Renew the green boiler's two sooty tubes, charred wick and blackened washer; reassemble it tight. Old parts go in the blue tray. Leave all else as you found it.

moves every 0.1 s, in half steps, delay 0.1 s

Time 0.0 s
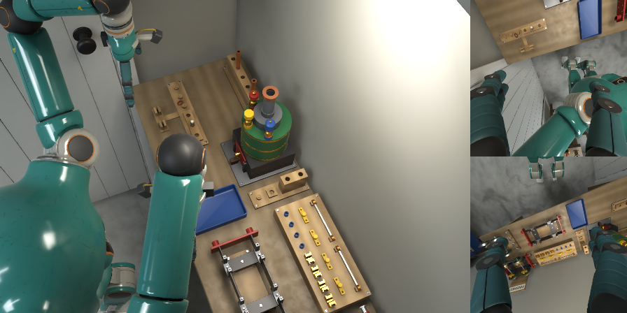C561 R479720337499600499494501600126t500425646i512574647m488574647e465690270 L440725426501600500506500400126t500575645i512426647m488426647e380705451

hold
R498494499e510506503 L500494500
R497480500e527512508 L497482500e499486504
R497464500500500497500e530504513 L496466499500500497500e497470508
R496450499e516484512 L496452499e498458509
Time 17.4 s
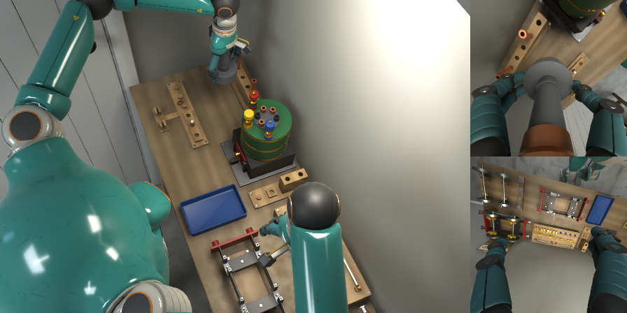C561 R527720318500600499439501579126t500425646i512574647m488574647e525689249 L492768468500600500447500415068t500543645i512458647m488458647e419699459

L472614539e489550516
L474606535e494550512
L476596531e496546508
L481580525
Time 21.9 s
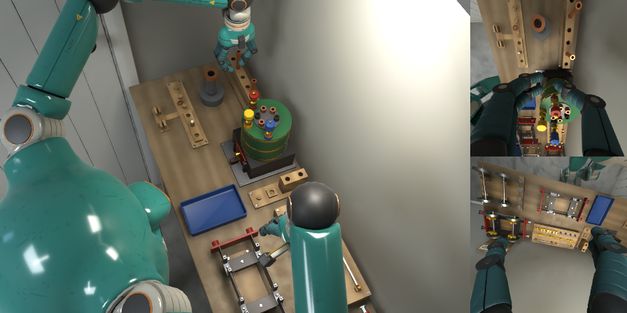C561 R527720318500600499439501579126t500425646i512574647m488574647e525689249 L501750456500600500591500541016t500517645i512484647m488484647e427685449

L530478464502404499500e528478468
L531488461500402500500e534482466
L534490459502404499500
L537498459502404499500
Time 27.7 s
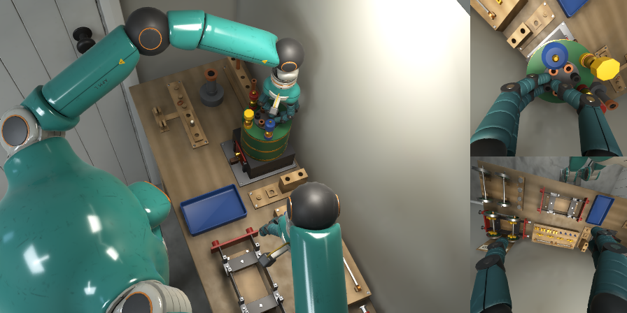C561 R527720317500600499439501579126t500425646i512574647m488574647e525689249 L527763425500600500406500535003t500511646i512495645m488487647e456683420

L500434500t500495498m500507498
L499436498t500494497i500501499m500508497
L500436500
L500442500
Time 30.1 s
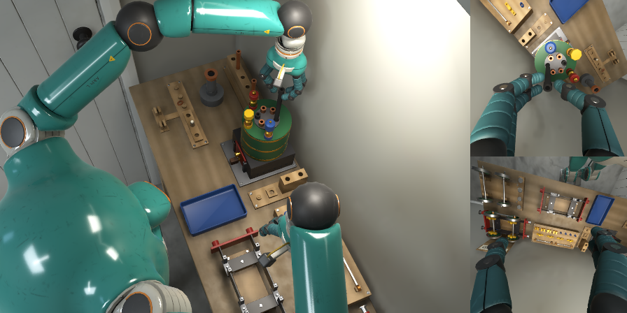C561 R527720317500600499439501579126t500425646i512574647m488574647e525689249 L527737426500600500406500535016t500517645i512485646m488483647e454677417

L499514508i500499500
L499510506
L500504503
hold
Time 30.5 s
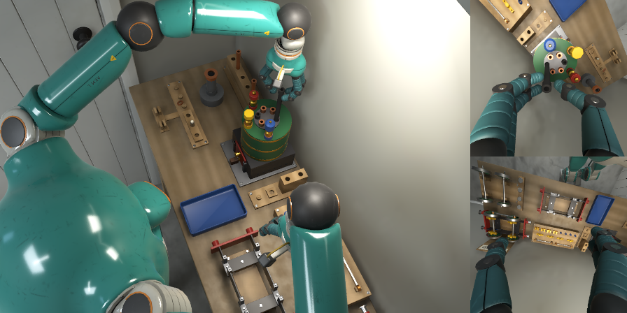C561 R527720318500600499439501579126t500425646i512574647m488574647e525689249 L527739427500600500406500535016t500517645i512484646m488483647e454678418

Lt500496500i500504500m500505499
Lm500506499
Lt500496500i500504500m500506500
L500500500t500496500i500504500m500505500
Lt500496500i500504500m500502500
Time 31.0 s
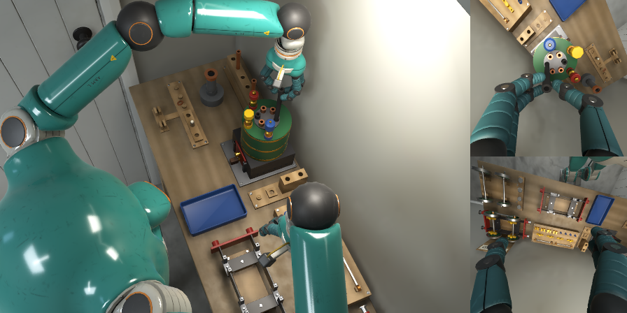C561 R527720317500600499439501579126t500425646i512574647m488574647e525689249 L527740427500600500406500535008t500513645i512488646m488488647e454678418

Lt500501500i500505500m500499500
Li500505500
Li500506500
Lt500497499i500502499m500503499
Lt500492498i500504498m500506498
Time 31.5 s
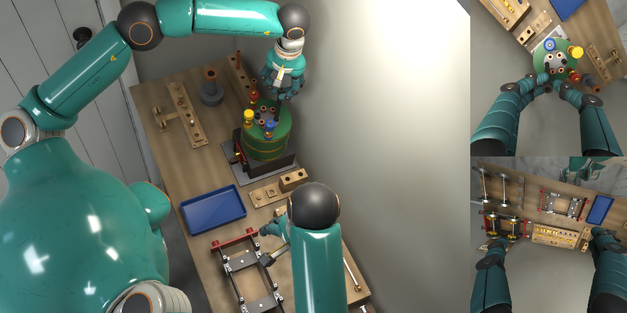C561 R527720317500600499439501579126t500425646i512574647m488574647e525689249 L527740427500600500406500535007t500514646i512493647m488488647e454678418

Lt500489496i500505497m500508497
Lt500492497m500507498
Lm500508497
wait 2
L498498497505500496500
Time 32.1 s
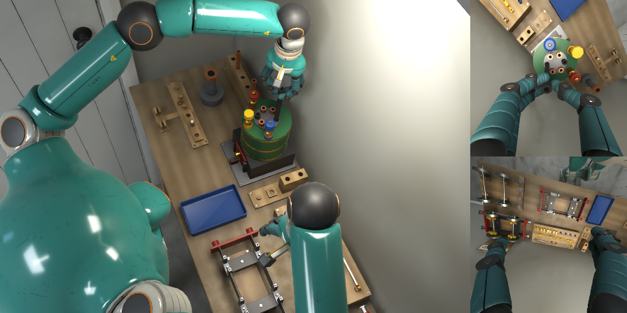C561 R527720317500600499439501579126t500425646i512574647m488574647e525689249 L527740427500600500406500535003t500512645i512493646m488489647e454678418

L493496491509500493500
L487496483514500489500
L482498476519500485500e463442475
L480498470522500483500e459436463
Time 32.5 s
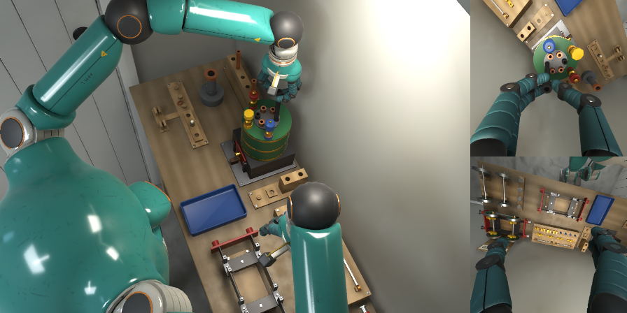C561 R527720318500600499439501579126t500425646i512574647m488574647e525689249 L525740425506599509406503535003t500512645i512493646m488489647e450672417

Re497496500 L478500469525500480500e461440452
L478504469524502482500e465444436
L482508476517502487500t500493497m500507498e480458422
L500496500500500500500e500490470
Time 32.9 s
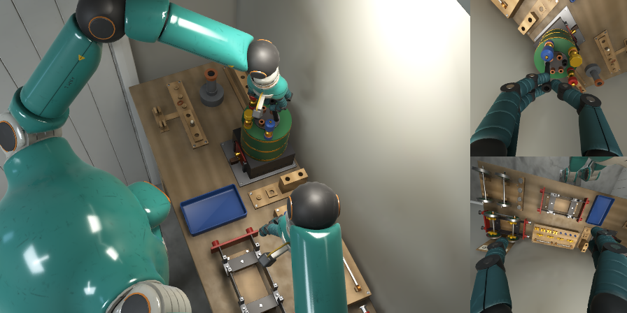C561 R526720317500600499439501579126t500425646i512574647m488574647e525689249 L521741419519595526407509536002t500511645i512494646m488489646e442659406

L518488524481498515500e524532537
L527486538470498523500e540562575
L527492538468500524500e547578575
Re504504502 L517492525479500516500t500492497m500508497e534558544
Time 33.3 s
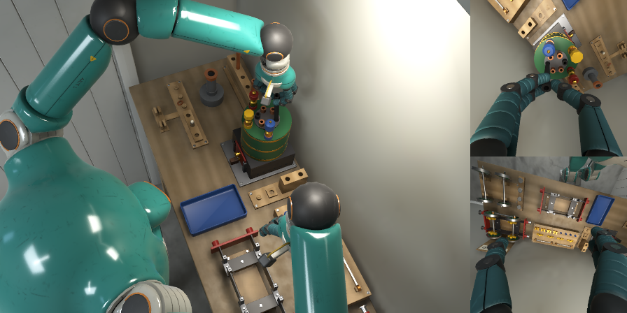C561 R527720318500600499439501579126t500425646i512574647m488574647e525689249 L524739423509599512406504535002t500511645i512495646m488489647e446664409

L505498509491500507500
Lt500492497i500503499
L499500498t500491496i500505498m500510495
L500498500t500493497i500504499m500510496
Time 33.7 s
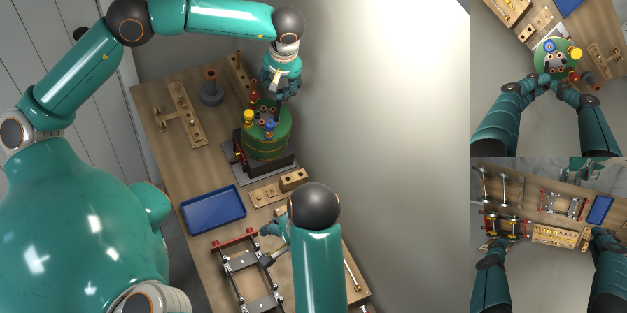C561 R527720317500600499439501579126t500425646i512574647m488574647e525689249 L526738426504600505406502535000t500509645i512495645m488488648e450672416

Lt500494497i500503499m500509496
Lt500494498i500502499m500508497
hold
L500496500
L500480500t500493497
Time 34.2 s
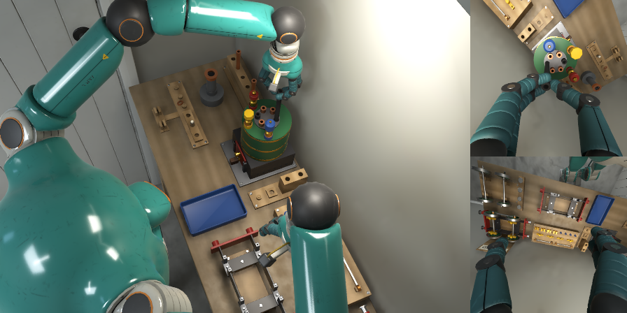C561 R527720317500600499439501579126t500425646i512574647m488574647e525689249 L526738426504600505406502535001t500510645i512495645m488489647e450672415

L500460500498502501500i500503499m500509496
L500432497497508502500
L499424496494512505500m500505498
L495432494494514505500t500497499i500503499e511512501
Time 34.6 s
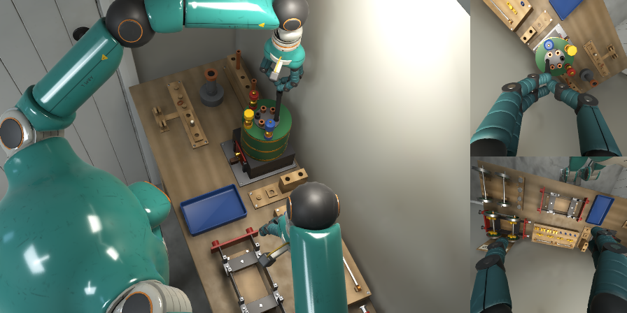C561 R526720317500600499439501579126t500425646i512574647m488574647e525689249 L526727425503600503408501538000t500506643i512496645m488495644e451671414

L491444489495514504500e506504501
L491468492e499494496
Li500503499
hold
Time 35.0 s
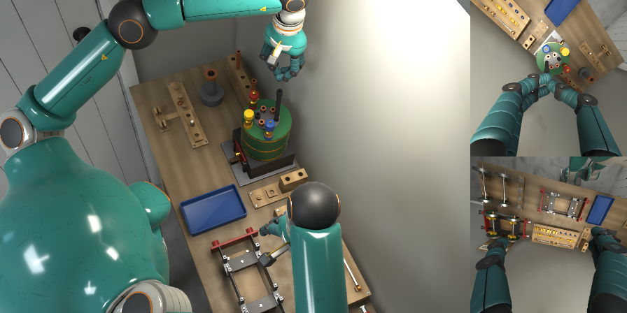C561 R527720318500600499439501579126t500425646i512574647m488574647e525689249 L524718424501600500411500545000t500505644i512497645m488495645e452672414

Lm500502500
L501506502t500499500i500501500m500500501
L502526503500494500500t500504501i500496501m500496501
L502544506500490500500t500511501i500489501m500489501
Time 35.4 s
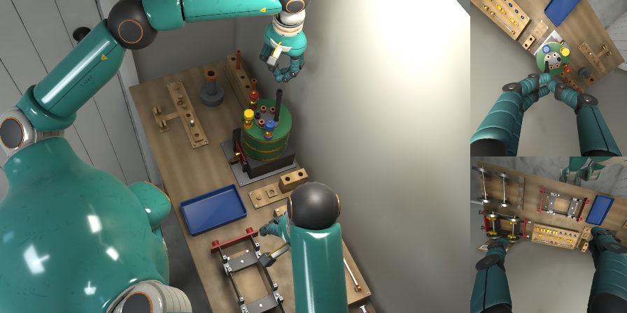C561 R527720318500600499439501579126t500425646i512574647m488574647e525689249 L525718424501600500411500545000t500506644i512497645m488495645e451672414

L503554508500488500500t500513501i500485501m500487501
L505556506500488500500t500510501
L505550504498492501500
L504534502500494500500
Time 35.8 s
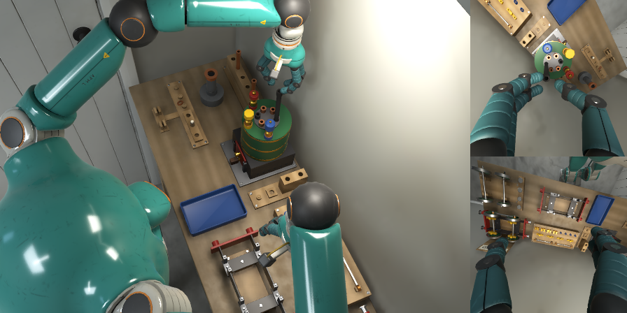C561 R527720318500600499439501579126t500425646i512574647m488574647e525689249 L525731425500600500407500537019t500519645i512483647m488483647e451674417

L501516502t500501500m500499500
hold
hold
hold
hold
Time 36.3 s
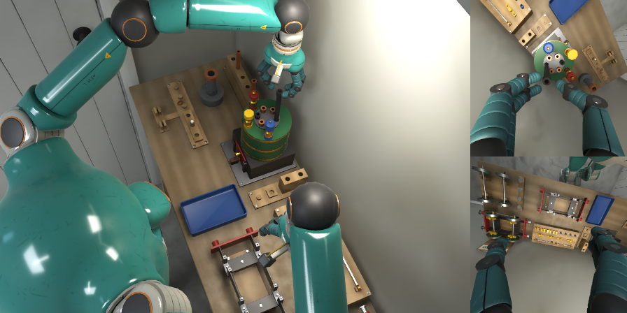C561 R526720317500600499439501579126t500425646i512574647m488574647e525689249 L526734425500600500406500535021t500520645i512481647m488481647e452675417

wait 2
L500514500
L501526502
L501530502
L500524500
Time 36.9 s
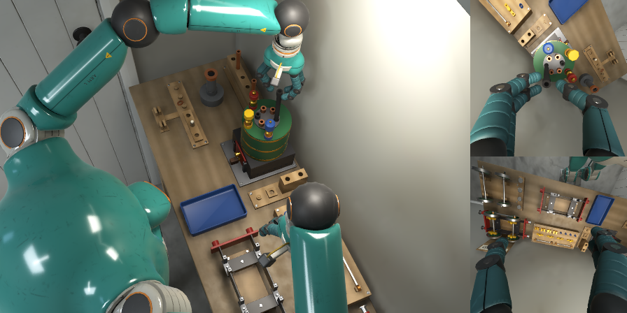C561 R527720317500600499439501579126t500425646i512574647m488574647e525689249 L526737425500600500406500535022t500520645i512481647m488481647e452675418

L500512500
hold
L500500500t500496500i500505500m500504500
Lt500495500m500505500
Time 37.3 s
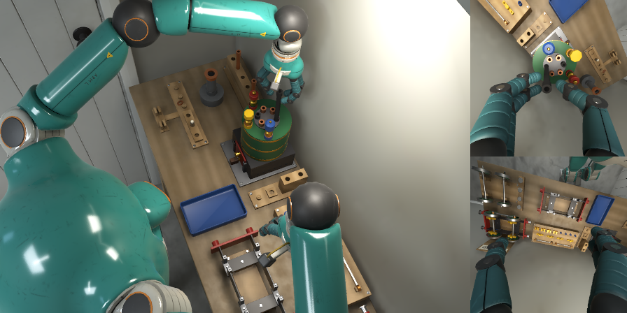C561 R527720317500600499439501579126t500425646i512574647m488574647e525689249 L526740426500600500406500535022t500520645i512481647m488481647e452676419

Lt500495500i500505500m500505500
Lt500495500i500506500m500505500
Lt500495500i500505500m500505500
Lt500495500i500506500m500505500
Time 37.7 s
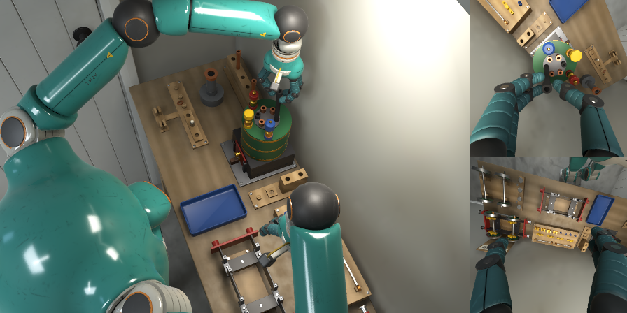C561 R527720317500600499439501579126t500425646i512574647m488574647e525689249 L526740426500600500406500535010t500514645i512487647m488487647e452676419

Lt500501500i500506500m500501500
Lt500499499i500501499m500502499
Lt500494498i500503498m500505498
Lt500489496i500504497m500507497
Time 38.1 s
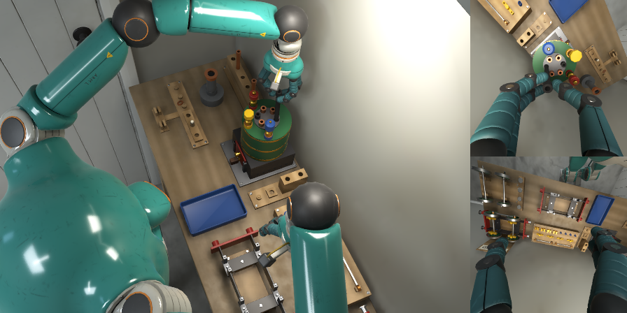C561 R527720317500600499439501579126t500425646i512574647m488574647e525689249 L526740426500600500406500535006t500513646i512491647m488489647e452676419

Lt500491497
Li500504498m500507497
Lt500493497i500504499m500508497
hold
Lt500492497
hold
L500498497503500500500t500492496
L498496494504500499500m500509496
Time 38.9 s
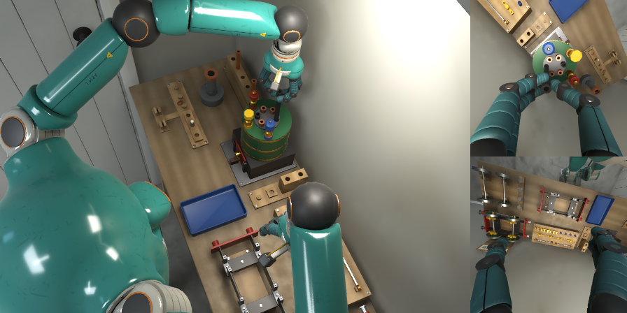C561 R527720318500600499439501579126t500425646i512574647m488574647e525689249 L526740426500600500406500535002t500510645i512493646m488489647e452676419

L493496488511500494500t500491496
L488496481516500488500i500505498m500510496
L483498475519500485500t500490496
L479500473522500483500m500511496
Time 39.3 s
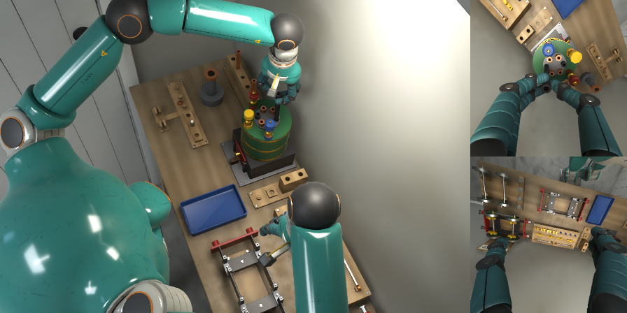C561 R527720318500600499439501579126t500425646i512574647m488574647e525689249 L525740423504600508406501535002t500510645i512493646m488489647e449671417

L480502470522500483500e466446453
L483502475517500487500i500505498m500512495e475452436
L499494498500500500500e500490477
L516486523481500515500e524534532
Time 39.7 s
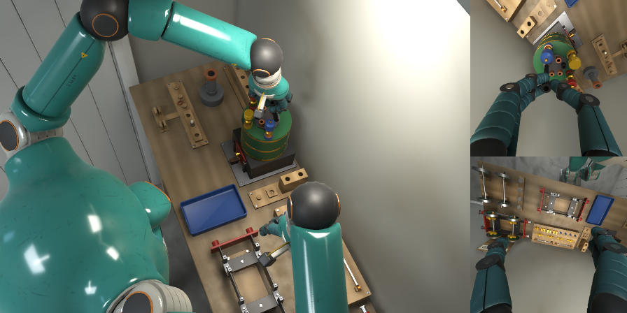C561 R527720318500600499439501579126t500425646i512574647m488574647e525690249 L521741418516596523407507535001t500510645i512493646m488489647e442660407

L527488538470500523500
L527490538468500524500
L517492522479500516500e538564533
L506492508489500506500e516532521
